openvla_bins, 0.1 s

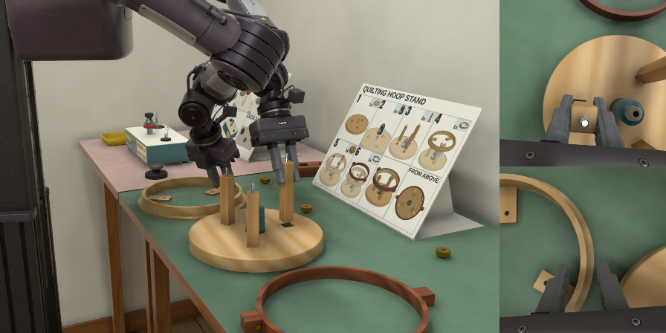R -60 39 1316, 24 78 58, 82 16 -55, 30. L 77 22 1159, 19 97 -13, -91 12 -41, 21. Base. Camera 471, 0 -96 -27

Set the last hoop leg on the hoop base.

128 128 128 128 128 128 69 128 128 128 128 128 128 22 128 128 128
